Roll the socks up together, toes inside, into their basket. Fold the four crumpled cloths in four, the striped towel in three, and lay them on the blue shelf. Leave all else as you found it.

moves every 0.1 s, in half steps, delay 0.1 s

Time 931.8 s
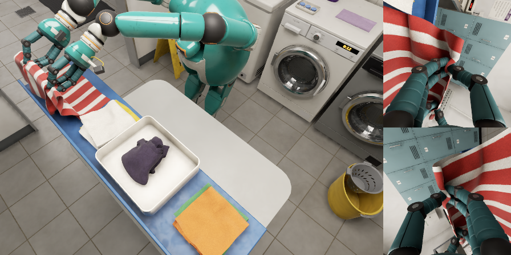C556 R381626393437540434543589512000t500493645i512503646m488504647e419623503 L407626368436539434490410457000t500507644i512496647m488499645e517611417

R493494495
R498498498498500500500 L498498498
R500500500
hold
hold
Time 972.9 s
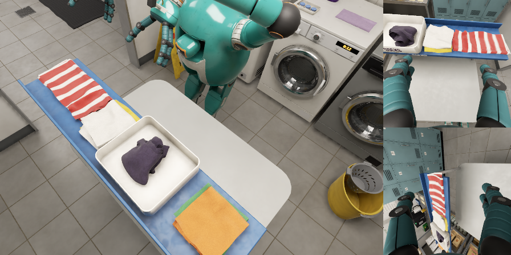C556 R414622456453574451551568553126t500425646i512574646m488574646e411609544 L470617397448567447428500569126t500575645i512426647m488426646e568599411

hold
hold
hold
hold
hold
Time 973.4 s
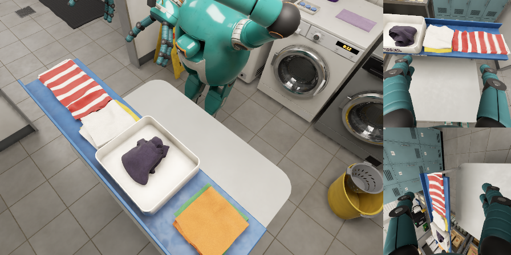C556 R414622456453574451551568553126t500425646i512574646m488574646e411609544 L469617398448567447428500569126t500575645i512426647m488426646e568599411

hold
hold
hold
hold
hold
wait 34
done
